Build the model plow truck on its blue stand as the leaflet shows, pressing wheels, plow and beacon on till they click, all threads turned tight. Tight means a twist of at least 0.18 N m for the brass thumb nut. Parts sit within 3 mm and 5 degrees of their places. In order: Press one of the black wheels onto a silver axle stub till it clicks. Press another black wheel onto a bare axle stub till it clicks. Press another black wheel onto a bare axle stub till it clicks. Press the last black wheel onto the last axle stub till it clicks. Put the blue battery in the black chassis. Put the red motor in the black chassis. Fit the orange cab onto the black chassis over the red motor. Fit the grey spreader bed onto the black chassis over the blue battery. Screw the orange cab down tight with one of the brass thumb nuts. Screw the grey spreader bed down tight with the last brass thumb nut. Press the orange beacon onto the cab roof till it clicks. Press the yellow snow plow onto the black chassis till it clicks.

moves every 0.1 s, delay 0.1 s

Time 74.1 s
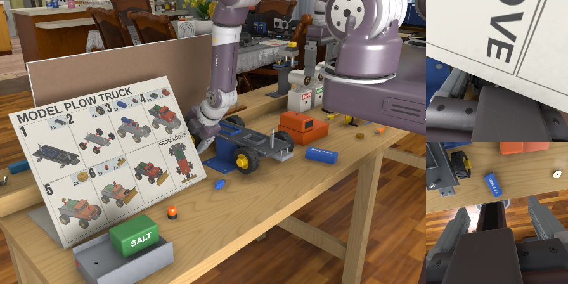C524 R578572524501600500572500569094e603452507 L483624519460577549446437556075e517511479

L503502501500500500500
L504499502
L504498502
L505498503
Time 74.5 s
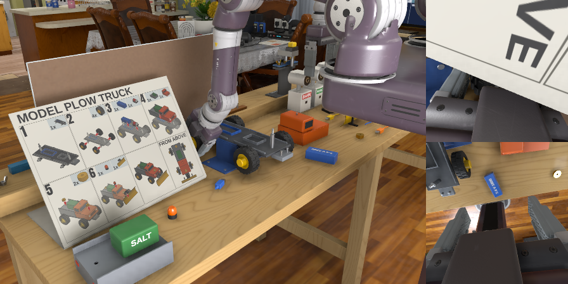C524 R578572524501600500572500569094e603452507 L484625520460578549446437556075e517513479

L505499504
hold
L502499500
hold
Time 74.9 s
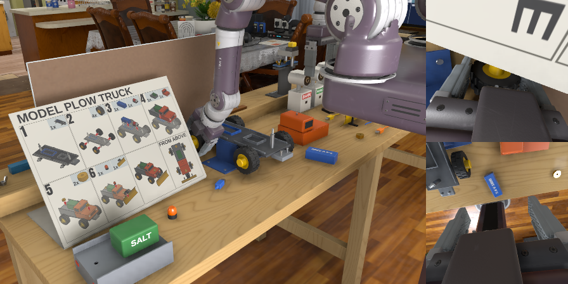C524 R578572524501600500572500569094e603452507 L485625522460578549446437556075e519513481

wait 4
L501498499
hold
hold
L502499501
L504499502
L505499503
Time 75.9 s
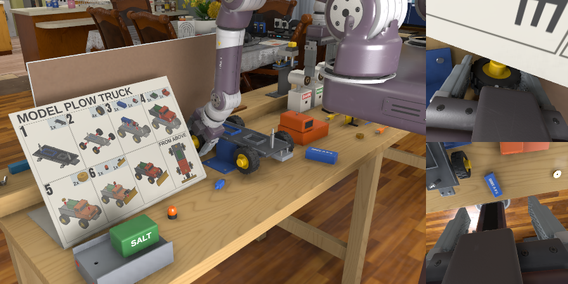C524 R578572524501600500572500569094e603452507 L486625522460578549446437556075e519513481

L505499503
L505499502
L504499502
hold
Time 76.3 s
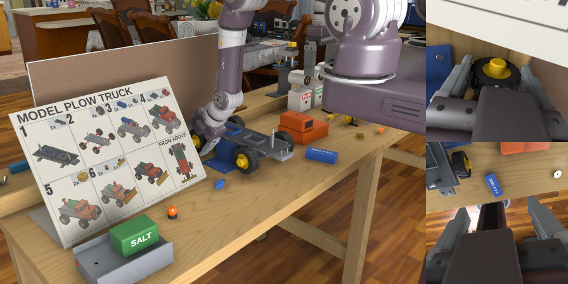C524 R577572524501600500572500569094e603452507 L486625523459578548446437556075e520513482

hold
L506499504
L508499505
L509498507
L510499508
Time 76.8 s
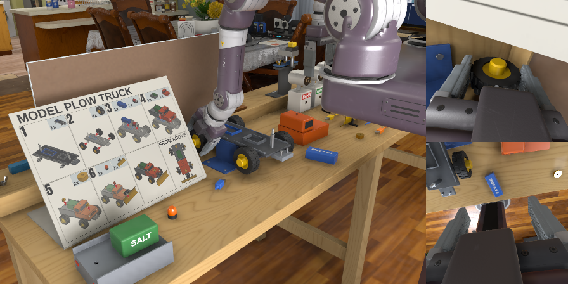C524 R577572524501600500572499569094e603452507 L487625523459578548446437556075e521513482

L510499507
hold
L506499504
L503499500
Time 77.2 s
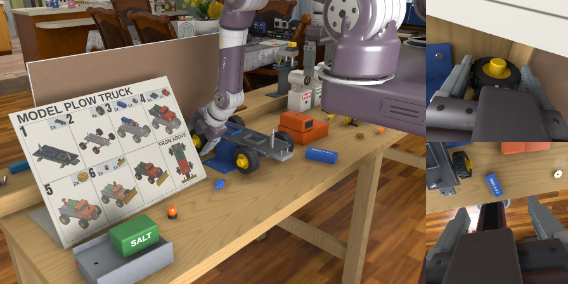C524 R577572524501600500572499569094e603452507 L487625523459578547446437556075e522513483

L500499497
L498499495
L497499495
hold
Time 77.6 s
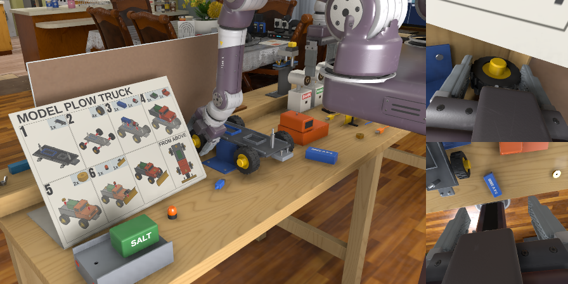C524 R578572525501600500572500569094e604452507 L486625523460578549446437556075e520513481

hold
hold
L499499498500501500517
hold
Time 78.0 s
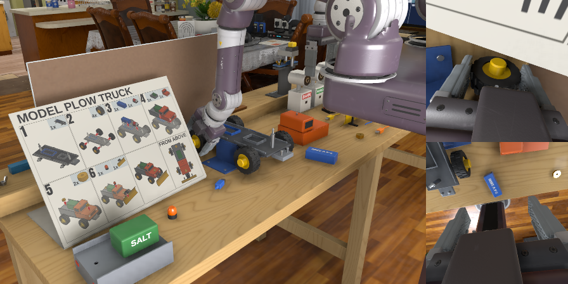C524 R578572525501600500572500569094e603452507 L486625522460578549446437556075e519513481

hold
hold
R502497501 L501498499
R506487511 L505490495
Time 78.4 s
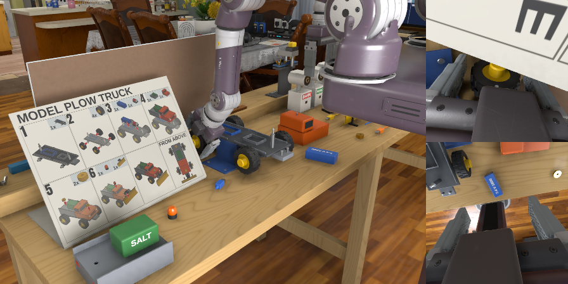C524 R577572524501600500572500569094e603452507 L485625521461578549446437556092e519513480

R509475521 L509482489
R512467528 L512479486
R514462533 L512477486
R515460535501500500500 L510469489
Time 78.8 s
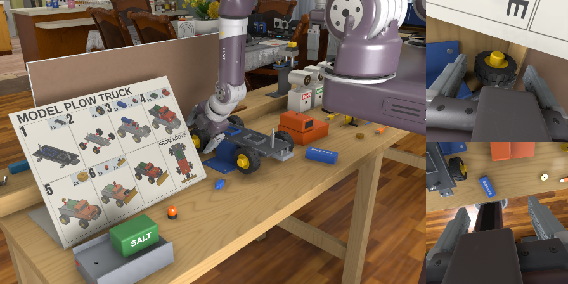C524 R582558536500600499572500569094e614447506 L490616516461578549446437556092e520503479

R514461535 L507463492
R513465531 L503457496
R510471524 L500455500
R506483513 L498460503
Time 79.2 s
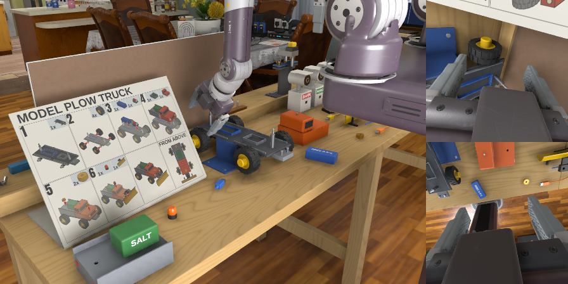C524 R587545549499600500572501569094e620444505 L492601514461578549446437556092e523490475

R503495504500499500500 L498469503
L498482501
L499493500
R500499499
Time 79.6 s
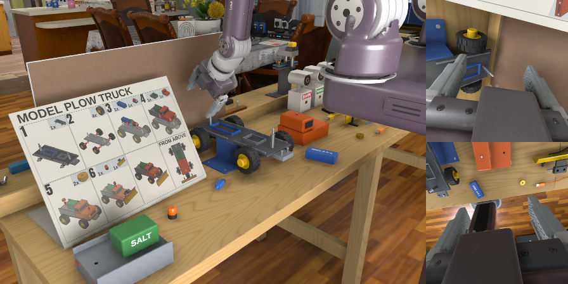C524 R588542551499600499572501570094e621444506 L491590515461578549446437556092e526479471

hold
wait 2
R501499498
hold
hold
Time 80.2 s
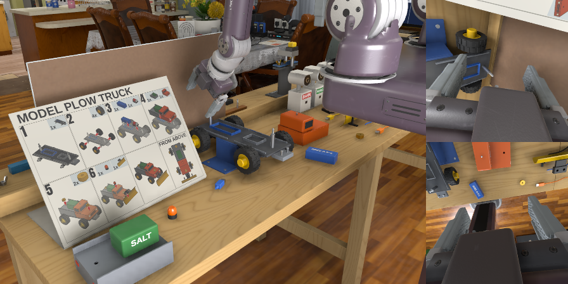C524 R588542551500600500572501570094e621444505 L491590515461578549446437556092e526479471

R501499499
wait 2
L503500501499501500500
L514503506497505499500
L534508515493512498500
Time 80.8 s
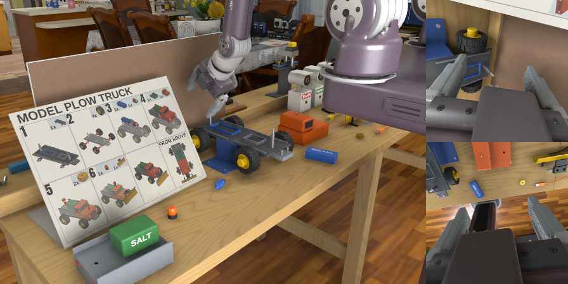C524 R588542551500600500572501570094e621444505 L492590516462578549447438558092e527479471

R501499499 L557514523487520497500
Re500499500 L578517525483528497500e538505521
Re501499501 L595517521480535497500e547506519
Re498500501 L604516510478539497500e553506517
